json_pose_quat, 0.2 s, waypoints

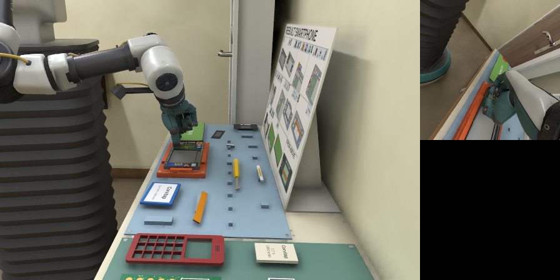R 389 -316 840, 18 -3 -98, 12 99 0, 4, tips 18 33 107, 19 59 108, 6 44 68, -10 41 60, -21 40 54. Base. Camera 361 -1104 1132, 12 93 -34, 99 -13 0
{"arm": {"position": [0.389, -0.316, 0.840], "rotation": [0.089, 0.062, 0.994, -0.007], "gripper": 0.004, "thumb": [0.018, 0.033, 0.107], "index": [0.019, 0.059, 0.108], "middle": [0.006, 0.044, 0.068], "ring": [-0.010, 0.041, 0.060], "little": [-0.021, 0.040, 0.054]}, "base": [0.000, 0.000, 0.000]}

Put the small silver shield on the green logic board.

{"arm": {"gripper": 0.010, "thumb": [0.018, 0.029, 0.107], "index": [0.019, 0.063, 0.108], "ring": [-0.010, 0.041, 0.059]}}
